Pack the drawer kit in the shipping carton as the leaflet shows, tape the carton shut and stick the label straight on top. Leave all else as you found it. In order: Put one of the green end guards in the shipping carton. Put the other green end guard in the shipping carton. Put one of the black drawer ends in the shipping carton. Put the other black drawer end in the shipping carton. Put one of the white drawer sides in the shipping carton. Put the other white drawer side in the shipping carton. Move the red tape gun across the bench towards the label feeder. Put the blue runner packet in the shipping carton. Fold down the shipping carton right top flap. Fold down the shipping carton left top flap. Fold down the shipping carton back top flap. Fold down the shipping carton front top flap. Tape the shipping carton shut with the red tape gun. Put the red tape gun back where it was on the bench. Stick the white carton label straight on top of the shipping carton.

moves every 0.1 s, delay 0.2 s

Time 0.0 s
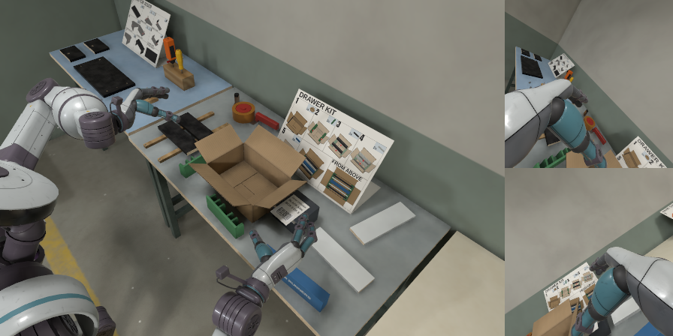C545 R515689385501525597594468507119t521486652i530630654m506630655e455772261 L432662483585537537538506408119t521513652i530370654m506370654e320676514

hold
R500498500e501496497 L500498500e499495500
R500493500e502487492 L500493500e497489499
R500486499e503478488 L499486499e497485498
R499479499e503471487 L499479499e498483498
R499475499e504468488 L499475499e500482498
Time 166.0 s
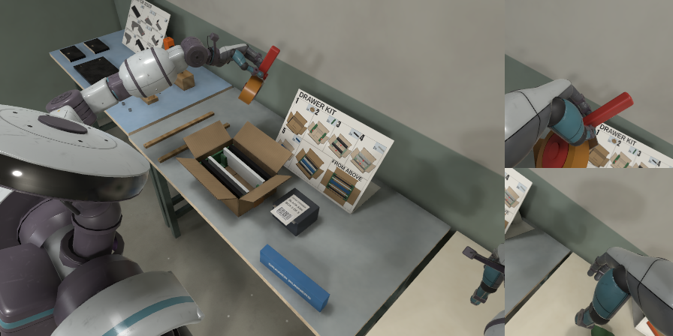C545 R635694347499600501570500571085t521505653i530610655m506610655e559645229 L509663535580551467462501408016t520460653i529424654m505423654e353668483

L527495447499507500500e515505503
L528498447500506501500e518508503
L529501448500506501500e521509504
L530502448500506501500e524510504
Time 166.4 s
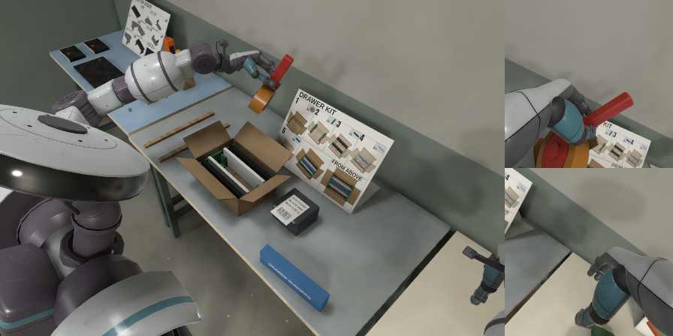C545 R635693347499600501570500571085t521505653i530610655m506610655e559645229 L519660514577550460454500411016t520460653i529424654m505423654e357669484

L530502448500506501500e526511503
L530500448500506500500e528511502
L529502448500506501500e530512502
L529503448500506501500e532513501
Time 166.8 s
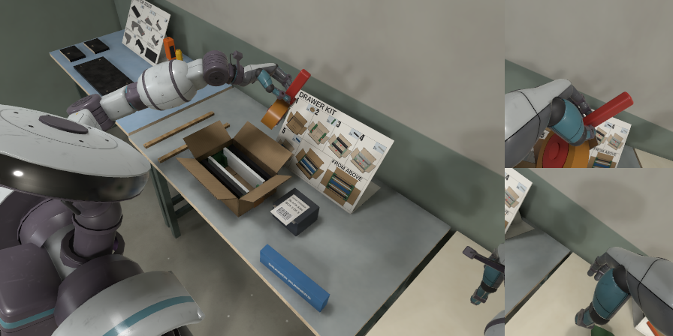C545 R635693347499600501570500571085t521505653i530610655m506610655e559645229 L531661493573551455447501415016t520460653i529424654m505423654e366673485

L529502448500506501500e535513501
L530502448500506501500e536512500
L529502448500506501500e538512499
L530500448500505500500e539510497
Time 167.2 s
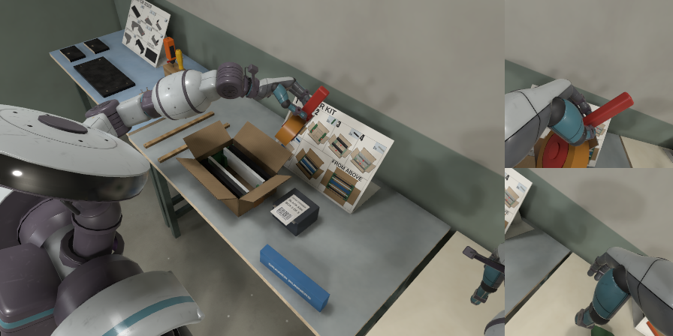C545 R635694347499600501570500571085t521505653i530610655m506610655e559645229 L542663471569552449441500419016t520460653i529424654m505423654e379678486

L529503448500505501500e540511495
L529502448500506500500e542510494
L529504448500506501500e542510493
L529506449500505501500t507464485e542510491
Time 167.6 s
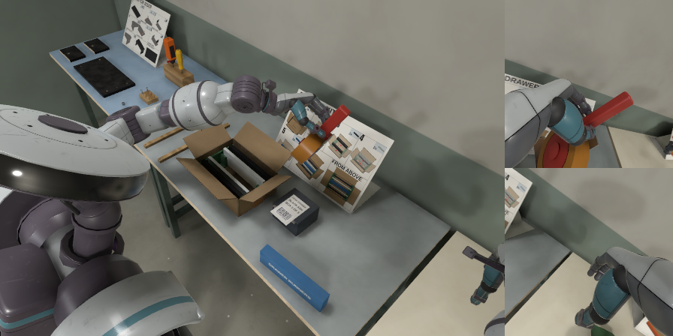C545 R635693347499600501570500571085t521505653i530610655m506610655e559645229 L553663450565552444435500424016t520460653i529424654m505423654e394683484

L529511451500505501500e540512488
L527519454500505500500e535515486
L524527460500505500500e528518486
L520530467500504500500e522519486
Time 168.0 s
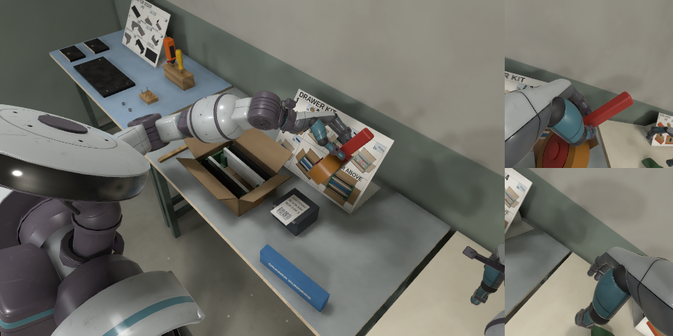C545 R635694347499600501570500571085t521505653i530610655m506610655e559645229 L564667430560552440429500429016t520460653i529424654m505423654e411688480

L517535474501503501500e515520486
L515538477501503500500e511520486
L513542480e507521485
L512542482500502501500e505522486
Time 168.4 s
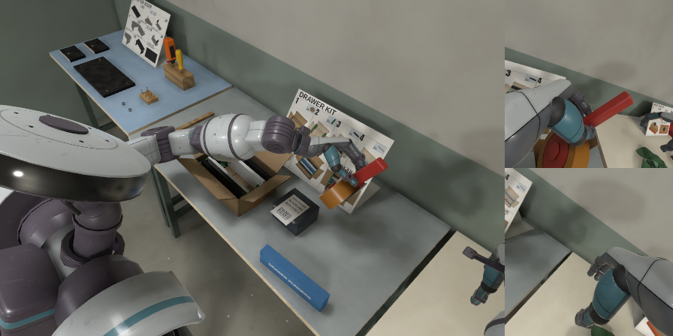C545 R635693347499600501570500571085t521505653i530610655m506610655e559645229 L572680416557553437426500433016t520460653i529424654m505423654e421695474

L511538485500502501500e505519487
L509531488e504515490
L505518493500501500500e501508494
L501506497e501503498
